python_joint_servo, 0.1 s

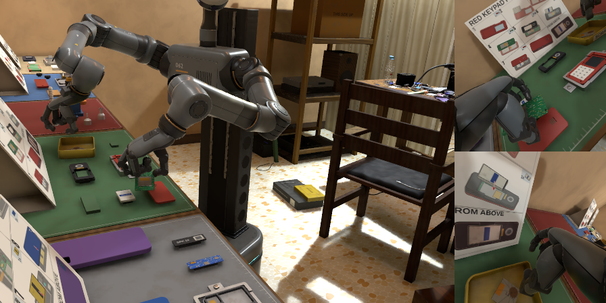R joints 107 38 -103 68 -91 101 -54, 610 -119 50, 1 -2 -100, 14 -99 2, 22, tips 17 20 108, 26 73 109, 6 44 74, -13 40 66. L joints 49 53 -20 79 81 -81 -17, 676 294 46, -8 -8 -99, -77 64 1, 21, tips 17 -20 107, 26 -71 109, 6 -44 66, -13 -42 59. Torso joints 464. Base. Camera 1321 948 450, -79 -51 -34, -56 82 6
right.servo_j([1.872, 0.664, -1.790, 1.190, -1.591, 1.762, -0.936])
right.gripper.move(0.022)
right.move_thumb(0.017, 0.020, 0.108)
right.move_index(0.026, 0.073, 0.109)
right.move_middle(0.006, 0.044, 0.074)
right.move_ring(-0.013, 0.040, 0.066)
left.servo_j([0.860, 0.926, -0.357, 1.381, 1.410, -1.405, -0.290])
left.gripper.move(0.021)
left.move_thumb(0.017, -0.020, 0.107)
left.move_index(0.026, -0.071, 0.109)
left.move_middle(0.006, -0.044, 0.066)
left.move_ring(-0.013, -0.042, 0.059)
torso.move(0.464)
base.move(0.000, 0.000, 0.000)

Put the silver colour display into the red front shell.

right.servo_j([1.876, 0.796, -1.807, 1.313, -1.663, 1.657, -1.072])
right.move_ring(-0.013, 0.040, 0.067)
left.gripper.move(0.006)
left.move_thumb(0.017, -0.023, 0.107)
left.move_index(0.026, -0.069, 0.108)
left.move_middle(0.006, -0.044, 0.067)
